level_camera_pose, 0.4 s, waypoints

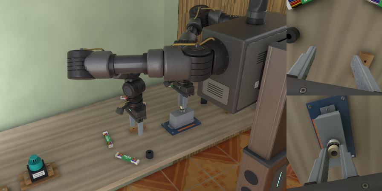R 170 738 1155, 0 100 0, -50 0 87, 20. L -52 768 1016, 1 100 0, -50 1 87, 64. Base. Camera 858, -1 51 86, 100 3 0
R542685539500600500450500587020 L487692504501600500450501587064 B500500500

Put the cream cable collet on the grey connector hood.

R543687539500600500450500587000
